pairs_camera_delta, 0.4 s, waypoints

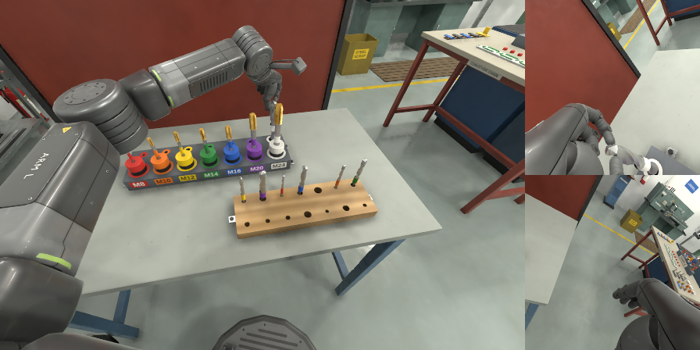R 557 8 217, 1 66 75, 18 -74 65, 96, tips 15 -12 123, 21 106 124, 4 106 125, -13 107 122, -28 104 102. L 29 -211 663, 2 63 78, -33 74 -59, 7, tips 19 -31 107, 20 -61 109, 7 -45 63, -10 -43 56, -22 -42 51. Base. Head 11 46. Camera 527, -1 -66 -75

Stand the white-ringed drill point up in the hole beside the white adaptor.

R: position x=+0 y=+0 z=+0 rotation rx=+0.1 ry=+0.0 rz=+0.0 | L: position x=-2 y=+14 z=+16 rotation rx=+0.0 ry=-0.2 rz=+0.2 grip=-7 thumb thumb_x=+1 thumb_y=-12 thumb_z=-7 index index_x=+0 index_y=+13 index_z=-7 middle middle_x=+0 middle_y=+0 middle_z=+0 ring ring_x=+0 ring_y=+0 ring_z=+0 little little_x=+0 little_y=+0 little_z=+0
